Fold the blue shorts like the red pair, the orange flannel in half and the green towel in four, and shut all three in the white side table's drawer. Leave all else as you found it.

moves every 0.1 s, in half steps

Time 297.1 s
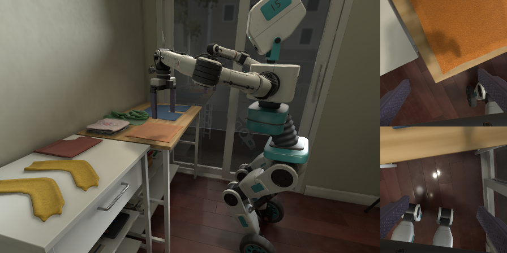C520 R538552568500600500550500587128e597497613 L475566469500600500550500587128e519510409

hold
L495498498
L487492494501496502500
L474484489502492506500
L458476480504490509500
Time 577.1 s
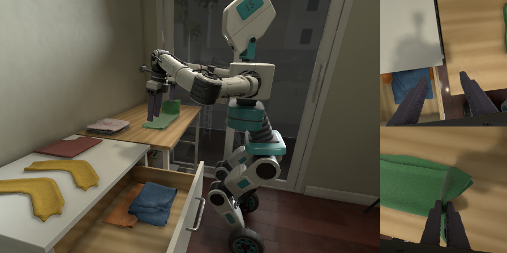C520 R470576586493599485522516596009e543522627 L464567456483599504522500598061e518522395

R491466461503500501500
R491470461503500503500
R490474459503500503500
R491478456505500502500
R491480454505500502500
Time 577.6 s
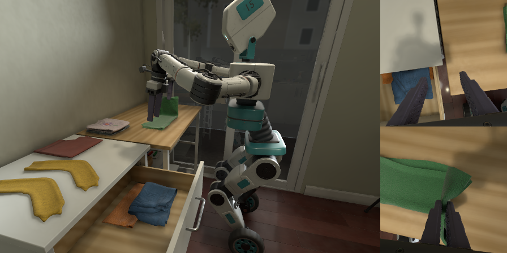C520 R468569574491599489521513597009e538518620 L464567456483599504522500598061e518522395

R490480452503500503500
R488482453503500503500
R489486457503500503500
R491490461503502503500
R493494472503500503500
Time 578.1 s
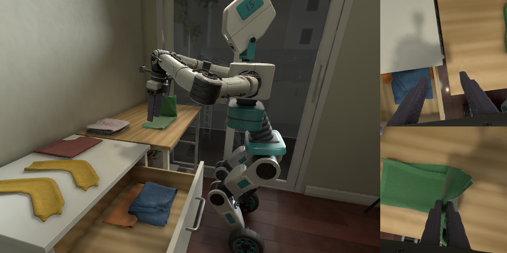C520 R465565562488599492522511597009e532514612 L464567456483599504522500598061e518522395

R497496482
R499498492
hold
hold
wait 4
R498502494
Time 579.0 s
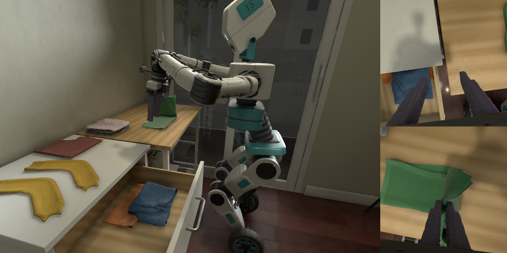C520 R464564561488599492521510597009e531514610 L464567456483599504522500598061e518522395

R497502488503502501500
R495502476
R491504467503500503500
R489508461504500505500
R489510457
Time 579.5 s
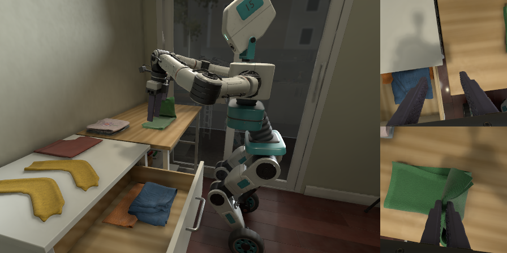C520 R463566554486599495522508597009e528514605 L464567456483599504522500598061e518522395

R491512454503500503500
R489516455504502505500
R489516457504502505500
R490516459504500505500
R491520461504500505500
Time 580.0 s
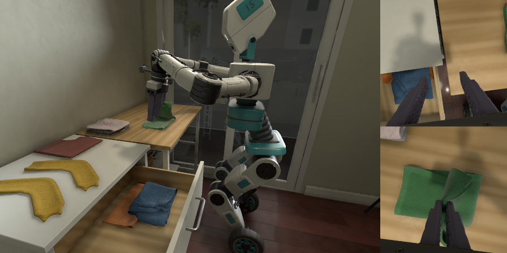C520 R459570541482598499522505597009e524514595 L464567456483599504522500598061e518522395

R492522462503500503500
R492526462503500503500
R492530462504502505500
R492532464506502504500
R491532467
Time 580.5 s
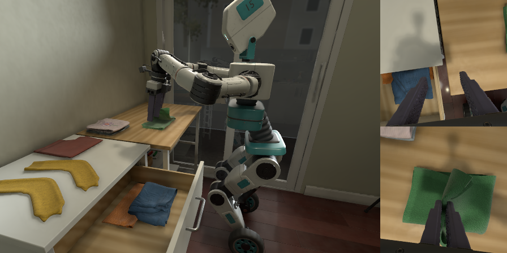C520 R457577532479598503523502597009e522517585 L464567456483599504522500598061e518522395

R491534467503500503500
R491536467504500505500
R494534468505500502500
R495534470504502500500
R493532472505502502500
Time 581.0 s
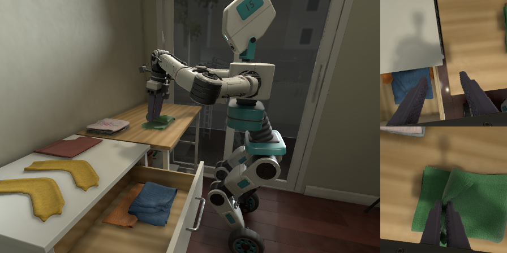C520 R455588522478597507524498597009e520521574 L464567456483599504522500598061e518522395

R495526476
R496518484
R496512491
R499506496
hold
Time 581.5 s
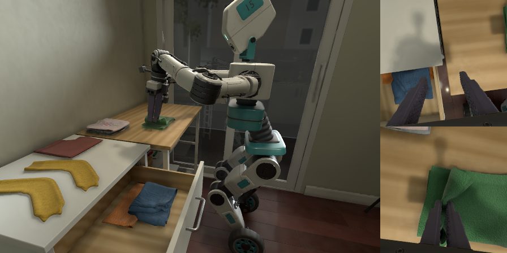C520 R454591519477597508524497597009e520524569 L464567456483599504522500597061e518522395

hold
R500500500502500499500
R499498498502500499510
R500498496500500500506
R500498494500500500521
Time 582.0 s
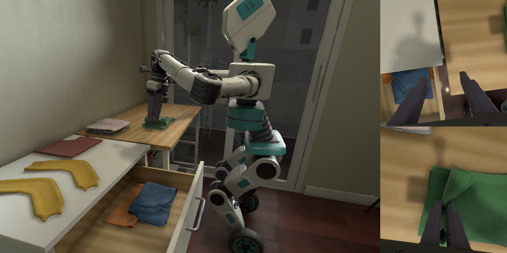C520 R454591519478597509524497597009e520523568 L464567456483599504522500598061e518522395

R498498494
R498498494500500500536
R498498494
R500498494500500500535
R500498494
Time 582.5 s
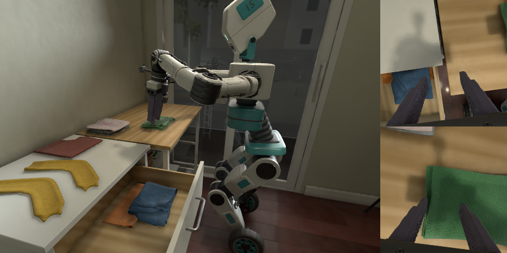C520 R454591517478597509524497597061e520523566 L464567456483599504522500598061e518522395

R498498494500500500514
R498498494
hold
hold
hold
R503496503
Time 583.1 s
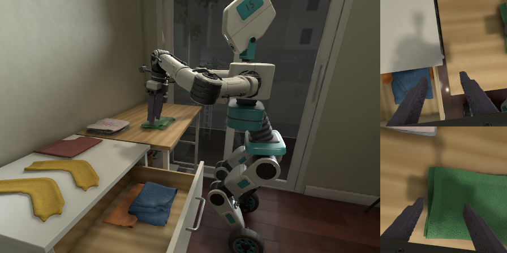C520 R453590516478597509524497597075e520523564 L464567456483599504522500598061e518522395

R505488507498500501500 L498500501500500500497
R510478513 L497500503
R515470522496498500500 L497502508
R521460531493498498500 L496502512500502500500
R524454538493498498500 L496500517500502500496
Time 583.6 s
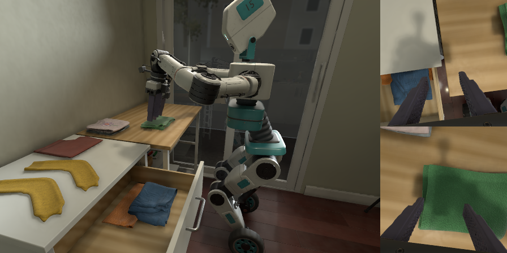C520 R457583521477597505523500597075e520519575 L463567457484599504523500597058e516522396

R527456541493498498500 L495500521
R526462544492498497500 L496500523
R525472548494500496500 L496500527497500503500e484492515
R525478552497500497500 L494502533496500506500
R524480555499500496500 L495502541496500506500
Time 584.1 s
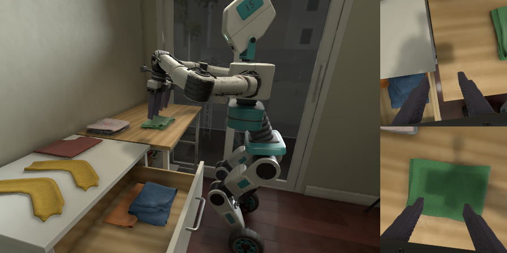C520 R464574533478598499522506597075e524516593 L462567465481598503523502597054e512521401

R521480558499500496500 L498504548495498504500
R520482561498500494500 L498504555495498504500
R521484565 L496504560496498506500
R520486567499500496500 L497506563
R518486568499500496500 L499506567497500503500
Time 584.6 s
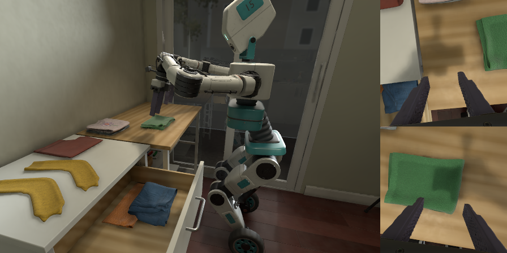C520 R470569550481598497522507597075e530514609 L461569480477597498521507597054e503520413

R516486569499500496500 L498508572496500506500e465488563
R517488571499500496500 L498508576496498506500
R515488571499500496500 L498506576496498506500
R515488571499500496500 L500508575496500506500
R516490569500500496500e535492540 L500510575498500505500
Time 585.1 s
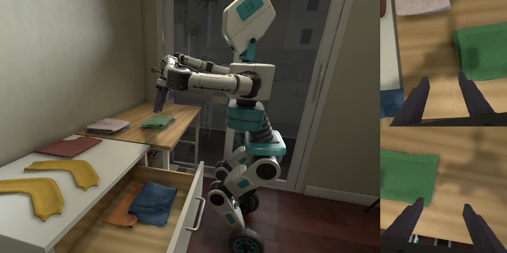C520 R475566569484599495522508597075e540515622 L461571500472596494520512597054e494519432

R516492569500500496500 L500510575498498505500
R516492567499500496500 L499510574495498504500
R517494566499500496500 L498510572495500504500
R517494564499500496500 L497510570498500505500
R518494562499500496500 L499512567498500505500
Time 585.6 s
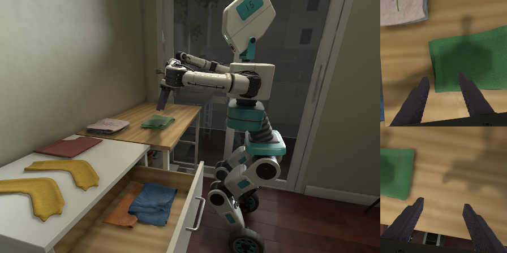C520 R479563588487599494522509597075e549515631 L461574520469594490518517597054e490518453

R519494564498500494500 L499514574497500503500
R520494567498500494500 L497514581496498501500
R522494571500500494500 L498516582496498501500e514498596
R521494569500500494500 L497520581496500501500e520500589
R519494565498500494500 L498522576496500501500e526504587
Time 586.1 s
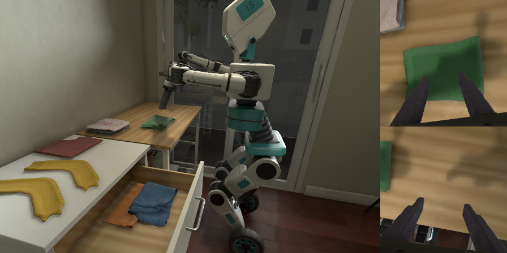C520 R485562606492599492522509597075e558516637 L461578542468593485516521596054e494519477

R519496559499500496500 L499526569496500501500
R516496552500500496500 L499530558497500503500
R512496542500500494500 L498534544497498503500
R507498529 L498538527
R504500520499500498500 L499544513498500501500
